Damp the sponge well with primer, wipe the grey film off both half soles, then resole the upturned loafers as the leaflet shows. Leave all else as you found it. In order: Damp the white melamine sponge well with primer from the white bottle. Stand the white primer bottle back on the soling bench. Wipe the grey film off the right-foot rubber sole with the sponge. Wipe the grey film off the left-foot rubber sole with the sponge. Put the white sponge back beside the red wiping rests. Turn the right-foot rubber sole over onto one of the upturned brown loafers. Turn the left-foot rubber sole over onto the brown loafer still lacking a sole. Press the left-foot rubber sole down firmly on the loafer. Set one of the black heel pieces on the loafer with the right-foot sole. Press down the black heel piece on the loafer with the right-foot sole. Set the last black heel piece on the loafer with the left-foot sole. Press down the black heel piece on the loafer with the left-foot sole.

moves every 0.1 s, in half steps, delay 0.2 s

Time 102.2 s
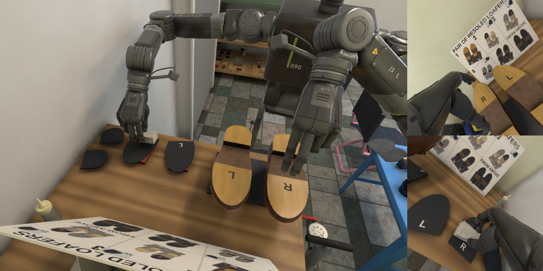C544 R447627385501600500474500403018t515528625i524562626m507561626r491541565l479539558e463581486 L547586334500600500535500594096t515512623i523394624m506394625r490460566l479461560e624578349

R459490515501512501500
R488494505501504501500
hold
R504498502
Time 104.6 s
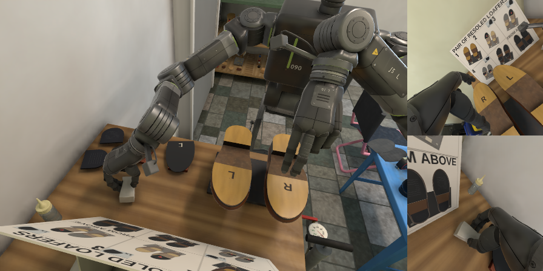C544 R452637341500600500401500486018t515528625i524562626m507561626r491541565l479539558e480604423 L547586334500600500535500594096t515512623i523394624m506394625r490460566l479461560e624578349

R503500500
hold
hold
Ri500498500m500499500
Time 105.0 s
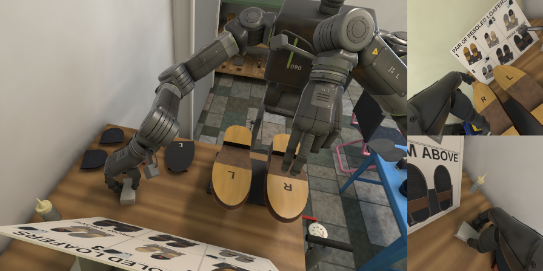C544 R452637341500600500401500485018t515528625i524562626m507561626r491541565l479539558e480604423 L547586334500600500535500594096t515512623i523394624m506394625r490460566l479461560e624578349

Rt500494501i501509502m500510502l500500501
Rt500474501i501529502m500529503r500499501
Rt501462498i499537499m500541499l500500501
Rt501467496i498529497
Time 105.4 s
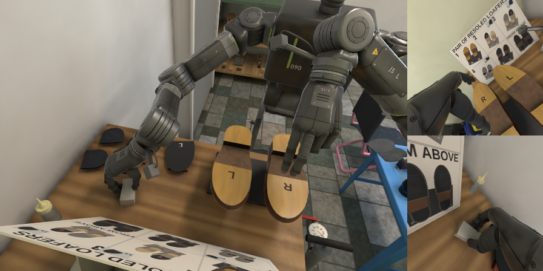C544 R452638341500600500401500485053t514513627i525581629m507580629r491540565l479539559e480604423 L547586334500600500535500594096t515512623i523394624m506394625r490460566l479461560e624578349

Rt500482496i499517496m499519497
Rt500494498i500508498
hold
hold
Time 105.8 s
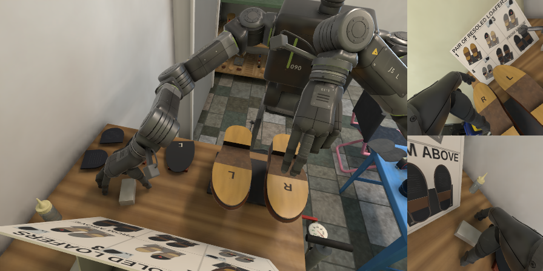C544 R452638341500600500401500485096t515488623i524605624m506606626r491540566l478539559e480604423 L547586334500600500535500594096t515512623i523394624m506394625r490460566l479461560e624578349

hold
hold
hold
hold
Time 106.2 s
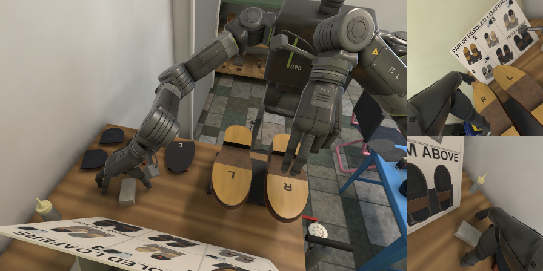C544 R452638341500600500401500485096t515488623i524606624m506606626r491540566l478539559e480604423 L547586334500600500535500594096t515512623i523394624m506394625r490460566l479461560e624578349

hold
hold
hold
hold
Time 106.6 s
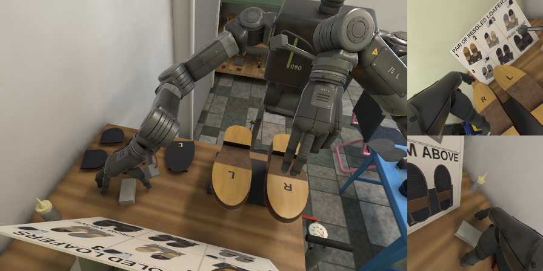C544 R452638341500600500401500485096t515488623i524606624m506606626r491540566l478539559e480604423 L547586334500600500535500594096t515512623i523394624m506394625r490460566l479461560e624578349

hold
R503494503
R504482504
R502468511500504500500e494484500
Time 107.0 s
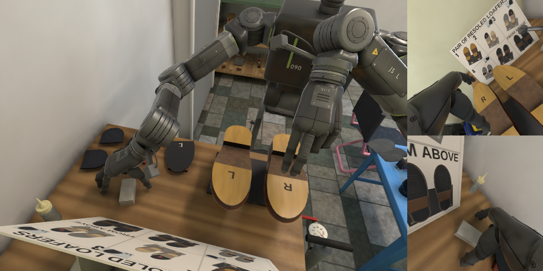C544 R452637341500600500401500485096t515488623i524606624m506606626r491540566l478539559e480604423 L547586334500600500535500594096t515512623i523394624m506394625r490460566l479461560e624578349

R501458531500514500500e487484509
R501458558500524500500e480492523
R503472588500536500500e478506541
R502482608500546500500e465492557
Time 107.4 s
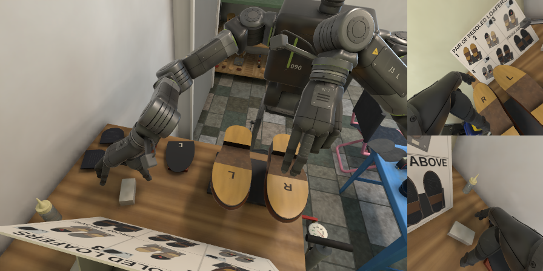C544 R452629350499600499400499499096t515488623i524606624m506606626r491540566l479539559e477602426 L548586334500600500535500594096t515512623i523394624m506394625r490460566l479461560e624578349

R504490601500542500500e449446566
R502494589501538499500e448416562
R501496579503534497500e461420553
R502498565501526499500e475442541
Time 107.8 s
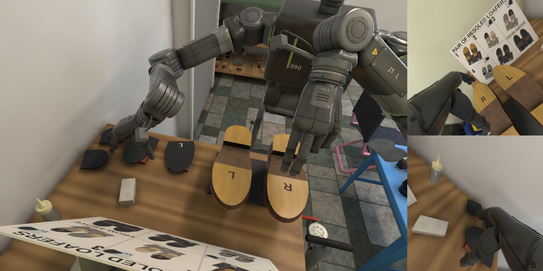C544 R452628369499600499403499525096t515488623i524606624m506606626r491540566l479539559e468593440 L547586334500600500535500594096t515512623i523394624m506394625r490460566l479461560e624578349

R502496544501518499500e486464526
R503498521e495484510
hold
R503498500
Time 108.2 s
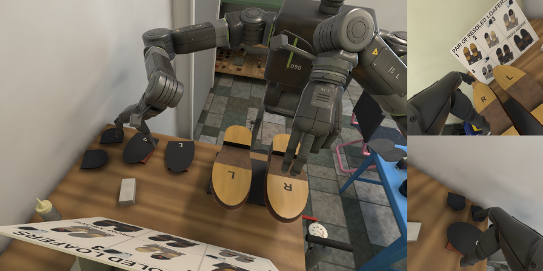C544 R452628378499600500408500538096t515488623i524606624m506606626r491540566l479539559e464584446 L547586334500600500535500594096t515512623i523394624m506394625r490460566l479461560e624578349

hold
hold
hold
hold
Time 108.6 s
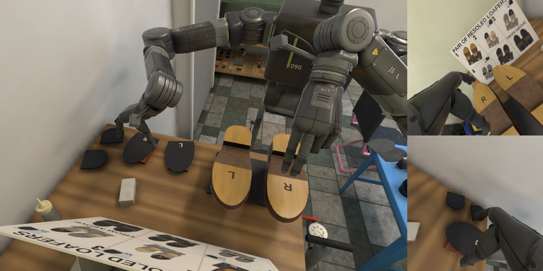C544 R452628378500600500408500538096t515488623i524606624m506606626r491540566l479539559e464584446 L547586334500600500535500594096t515512623i523394624m506394625r490460566l479461560e624578349

hold
hold
hold
hold
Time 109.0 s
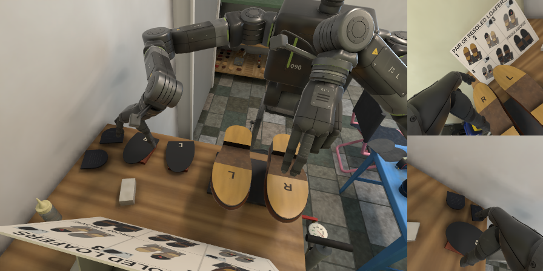C544 R452628378500600500408500538096t515488623i524606624m506606626r491540566l479539559e464584446 L547586334500600500535500594096t515512623i523394624m506394625r490460566l479461560e624578349

hold
hold
hold
hold
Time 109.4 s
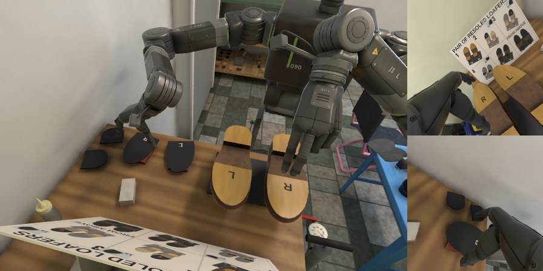C544 R452628378500600500408500538096t515488623i524606624m506606626r491540566l479539559e464584446 L547586334500600500535500594096t515512623i523394624m506394625r490460566l479461560e624578349

hold
hold
hold
hold
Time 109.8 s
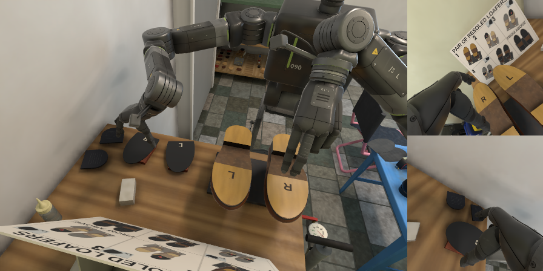C544 R452628378500600500408500538096t515488623i524606624m506606626r491540566l479539559e464584446 L547586334500600500535500594096t515512623i523394624m506394625r490460566l479461560e624578349

hold
hold
hold
hold
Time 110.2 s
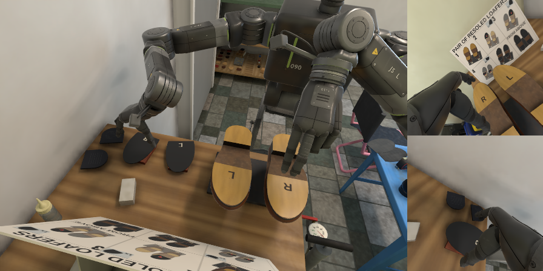C544 R452628378500600500408500538096t515488623i524606624m506606626r491540566l479539559e464584446 L547586334500600500535500594096t515512623i523394624m506394625r490460566l479461560e624578349

hold
hold
hold
hold
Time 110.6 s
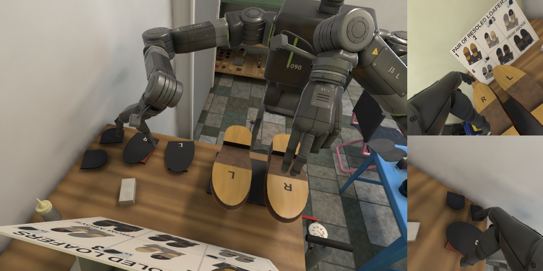C544 R452628378500600500408500538096t515488623i524606624m506606626r491540566l479539559e464584446 L547586334500600500535500594096t515512623i523394624m506394625r490460566l479461560e624578349

hold
hold
hold
hold
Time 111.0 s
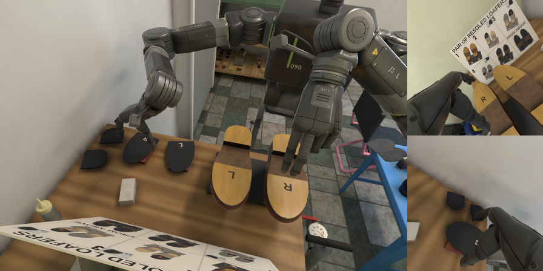C544 R452628378500600500408500538096t515488623i524606624m506606626r491540566l479539559e464584446 L547586334500600500535500594096t515512623i523394624m506394625r490460566l479461560e624578349

hold
hold
hold
hold
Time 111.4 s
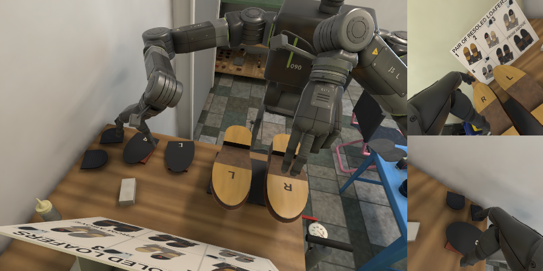C544 R452628378500600500408500538096t515488623i524606624m506606626r491540566l479539559e464584446 L547586334500600500535500594096t515512623i523394624m506394625r490460566l479461560e624578349

hold
hold
hold
hold
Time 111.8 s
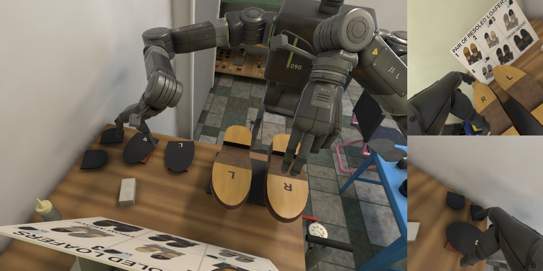C544 R452628378500600500408500538096t515488623i524606624m506606626r491540566l479539559e464584446 L547586334500600500535500594096t515512623i523394624m506394625r490460566l479461560e624578349

hold
hold
R501510499500502500500t500502501i500497501m500497500e500496497
R502524496500504500500e500494494
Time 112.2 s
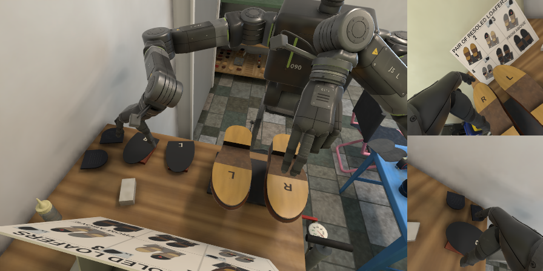C544 R452628378500600500408500538096t515488623i524606624m506606626r491540566l479539559e464584446 L547586334500600500535500594096t515512623i523394624m506394625r490460566l479461560e624578349

R502538496500504500500e502504493
R499542496
R501534499
R503518500
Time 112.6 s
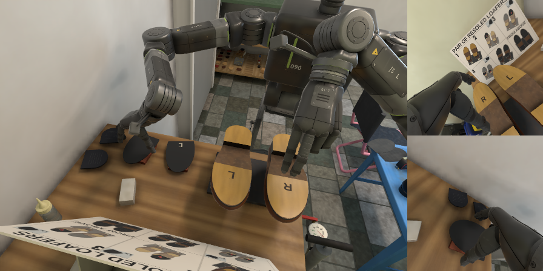C544 R452637377500600500409500540096t515490624i524603625m506604626r491540566l479539559e465585445 L547586334500600500535500594096t515512623i523394624m506394625r490460566l479461560e624578349

R501508501
R501500501
Rm501500500
hold
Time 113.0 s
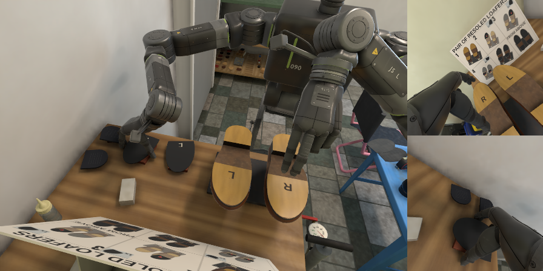C544 R452639377500600500409500540096t515490624i524603625m506603626r491540566l479539559e465586445 L547586334500600500535500594096t515512623i523394624m506394625r490460566l479461560e624578349

hold
Rt500503501i500497501m500497500
Rt500505501i500495500m500496500
Ri500496500m500496500
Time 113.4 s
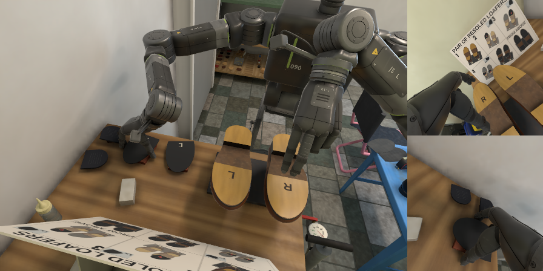C544 R452639377500600500409500540095t515491624i524602626m507602626r491540566l479539559e465586445 L547586334500600500535500594096t515512623i523394624m506394625r490460566l479461560e624578349

Rt500504500i500497499m500496500
Rt500503500i500496500m500496500
Rt500503500i500495500m500495500
Rt500499500i500495500m500495500
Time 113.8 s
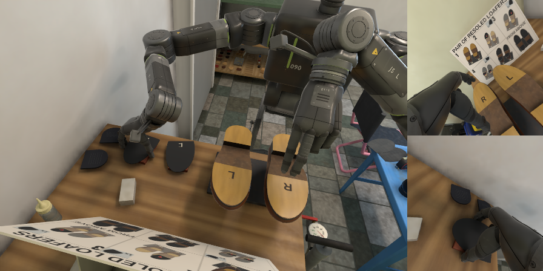C544 R452639377500600500409500540085t515496625i524595625m507597625r491540566l479539559e465586445 L547586334500600500535500594096t515512623i523394624m506394625r490460566l479461560e624578349

Ri500496500m500501500
Ri500495500
Ri500495500
Rt500503501i500499500m500498500
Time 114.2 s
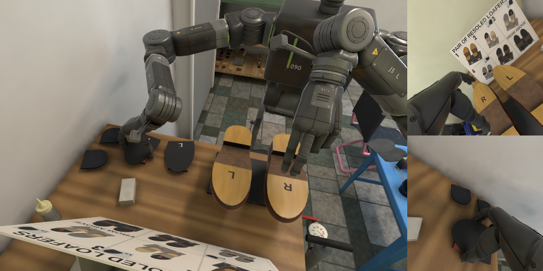C544 R452639377500600500409500540085t515494624i524591625m507597625r491540566l479539559e465586445 L547586334500600500535500594096t515512623i523394624m506394625r490460566l479461560e624578349

Rt500509501i500499500m500495500r499501498l500500499
Rt500512502i500497501m500494500r500500497l501500497 L501498501499502501500
R501486501r500500497 L498494507497508505500e510494496
R503472500499500499500i499494500m500495500r500500497l501501497 L492490512495516512500
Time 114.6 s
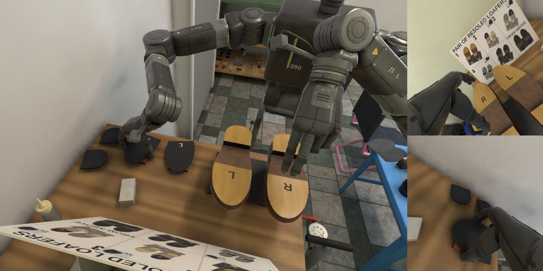C544 R452639377500600500409500540081t515497625i524591626m507595625r490540564l479539557e465586445 L547586334499600499536501593096t515512623i523394624m506394625r490460566l479461560e624578349

R509446498496500490500t500508501r500500497 L485484522487526522500
R517424495494500481500r500500497l500500498e496468504 L479482527484536530500
R526406490491498468500r500500497l500500498e494444505 L476478530484542533500
R535394485486496457500e494430511 L474478531482544534500
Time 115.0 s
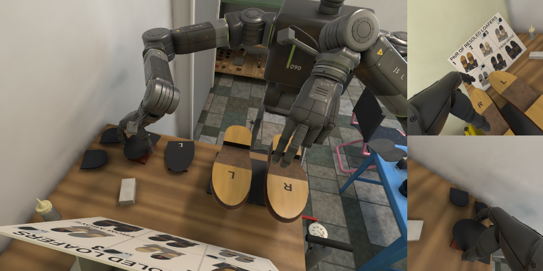C544 R453629376507600497409508540081t515496625i523590625m507595626r490540561l479540555e464582446 L543583338485599493551514585096t515512623i523394624m506394625r490460566l479461560e629581348

R539388484482496449500t500509501r500501497l500501498e497444505 L473480532481546536500
R542390484481496445500e500466500 L471480531481546536500
R544404483482496444500e503480492 L470478529482546537500
R544424480482496444500r499501499l500501499e503488489 L470480529482546537500
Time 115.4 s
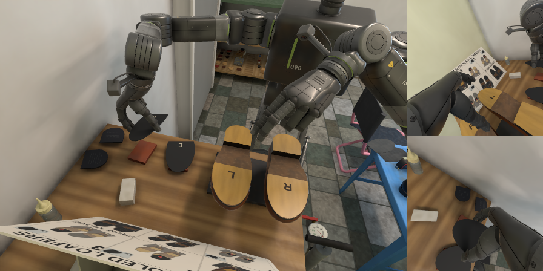C544 R464603372547587485420549533081t515496625i523590625m507595626r490541557l479541552e463571447 L534578345454588490571543556096t515512623i523394624m506394625r490460566l479461560e636591348

R547446480482496444500 L471480528481546539500
R547464480482496444500 L471482528482546537500
R547474480482496444500r500502499 L469480528481546536500
R547478480482496444500 L469482528481546536500
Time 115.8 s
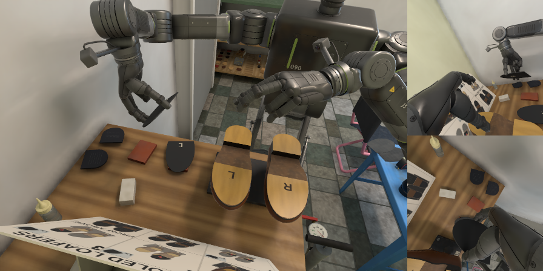C544 R475591367578557477447582523081t515496625i523590625m507595626r490542557l478542552e464570445 L526573352430572499569568523096t515512623i523394624m506394625r490460566l479461560e640601350

R545480481482496447500 L472482525484542533500
R545482481483498448500 L476484518487538530500
R549482480482498447500 L481486514489530526500
R551480479481498445500 L488490511492520518500
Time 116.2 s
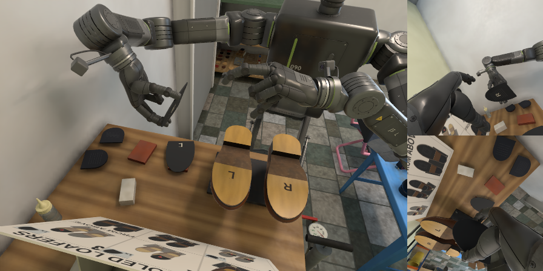C544 R485586362595519474483598510081t515496625i523590625m507595626r490543556l478542551e464576445 L519570357418555515555584495096t515512623i523394624m506394625r490460566l479461560e639603351

R551480479482496444500 L495494510495510510500
R554480479482496444500
R554480479482496447500e509542495
R549482480483498451500 L504496502
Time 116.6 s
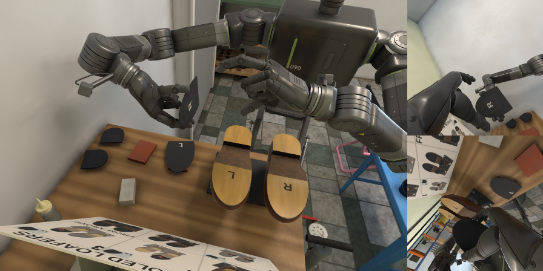C544 R494581358595480476520598498081t515496625i523590625m507595626r490543556l478542551e465586444 L518569358415550518549587489096t515512623i523394624m506394625r490460566l479461560e635607353

R538486485488498462500
R525490492492498475500e515540490
R513494497495500488500e512530492
R507498499499500496500e504512496
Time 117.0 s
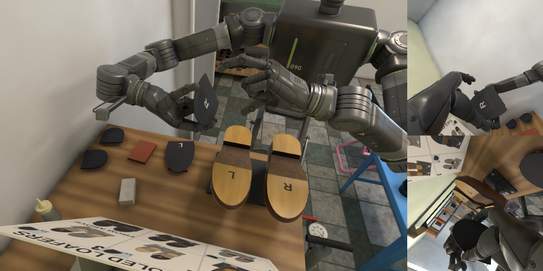C544 R502577354585451481548587489081t515496625i523590625m507595625r490543556l478542551e467594442 L518568358415550518549587489096t515512623i523394624m506394625r490460566l479461560e635607353

Re501502499
hold
R503498503
hold
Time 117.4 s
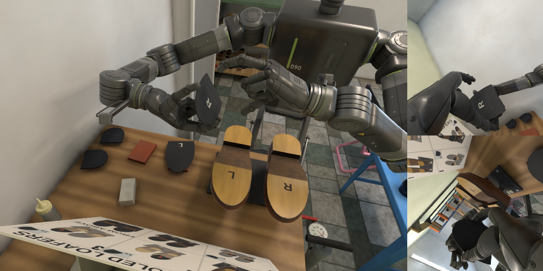C544 R502577354585450481549587489081t515496625i523590625m507595625r490543556l478542551e468596442 L518568358415550518549587489096t515512623i523394624m506394625r490460566l479461560e635607353

hold
hold
L491504505
L481512509499502499500
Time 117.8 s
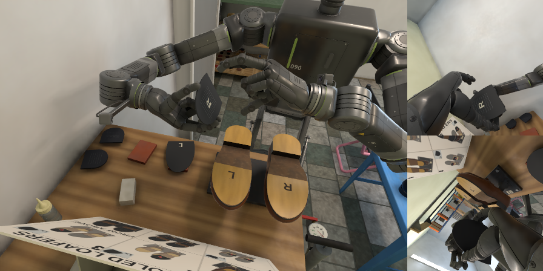C544 R502577354585450481549587489081t515496625i523590625m507595625r490543556l478542551e468596442 L518569358415550518549587489096t515512623i523394624m506394625r490460566l479461560e635607353

L470520511
L464522513499500499500
L465520512499500499500e473500508
L471518510e477500507
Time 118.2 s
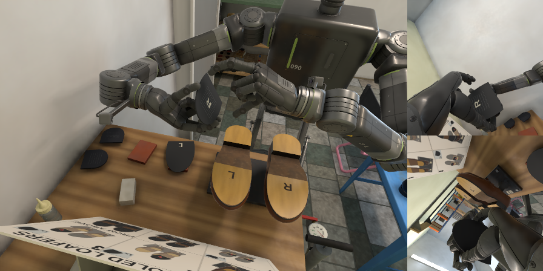C544 R502577354585450481549587489081t515496625i523590625m507595625r490543556l478542551e468596442 L511573360416551519550586488096t515512623i523394624m506394625r490460566l479461560e630608355

L481512506
L490506504
L497500503
hold
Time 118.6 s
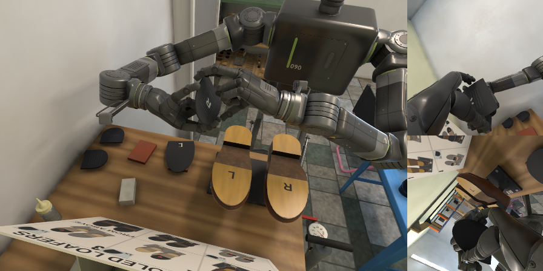C544 R502577354585450481549587489081t515496625i523590625m507595625r490543556l478542551e468595442 L506576361416552519550586488096t515512623i523394624m506394625r490460566l479461560e626608356

hold
hold
L503498500t500497501i500506501m500503500
Rt501509501m499496500 Lt500495501i500508501m500505500
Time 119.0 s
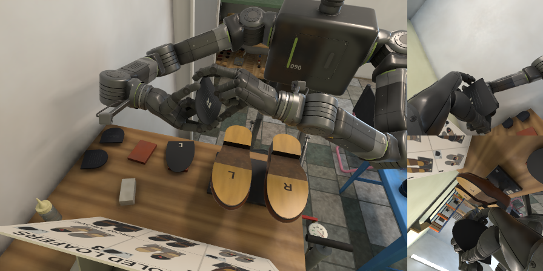C544 R502577354585450481549587489081t515496625i523590625m507595625r490543556l478542551e468595442 L506576362416551519550586488096t515512623i523394624m506394625r490460566l479461560e626608356

Li501507501m500505500
Lt500495500i501500500m500505500
Lt500494500i500499500m500505500
Lt500494500m500505500
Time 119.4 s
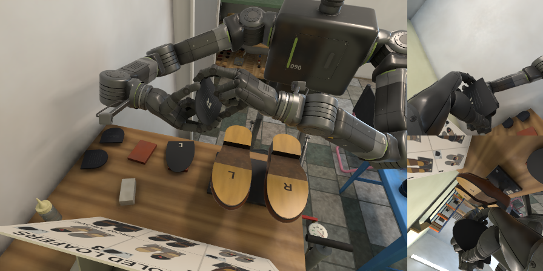C544 R502577354585450481549587489081t515497625i523591625m506595625r490543556l478542551e468595442 L506576361416551519550586488090t515506624i524400625m506400625r490460566l479461560e626608356

Lt500498500i500501500m500501500
Lt500495501i500504501m500503500r500499499l500500499
Lt500490501i500506501m500505500r500500497l501500497
hold
